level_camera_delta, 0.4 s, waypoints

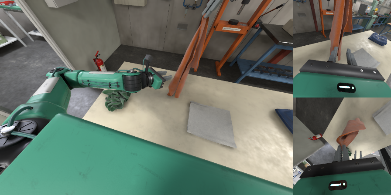R 241 123 503, -22 92 33, 53 40 -75, 4. L 107 351 392, 79 31 54, 57 -1 -82, 30. Base. Head 17 54. Camera 1491, 0 82 58, 100 0 0

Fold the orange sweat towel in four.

R501519500499505502496 L546489480506498492500 B500500500
